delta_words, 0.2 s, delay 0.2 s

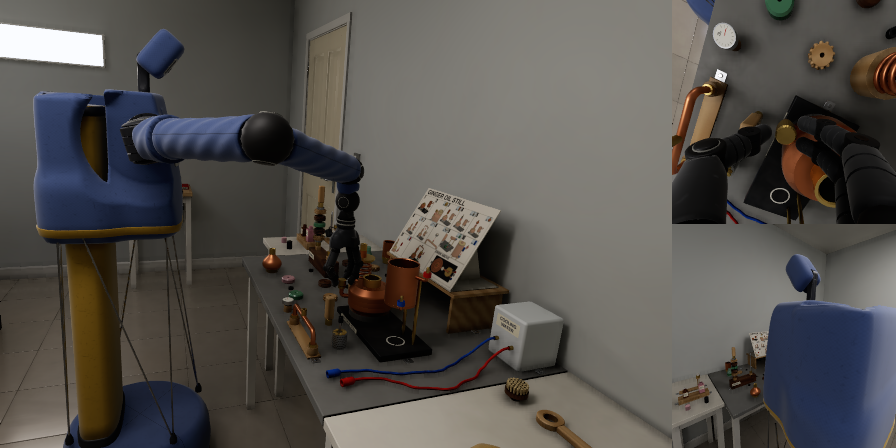R 54 518 1379, 0 100 1, 74 -1 67, 32, tips 0 -28 176, 15 27 178, -15 27 178. Base. Camera 656, 2 23 97, 100 -7 0

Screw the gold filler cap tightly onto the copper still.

R right 2 near 1 ccw 44 tipright 1 open 3t500499500i500501500m500501500 B500500500
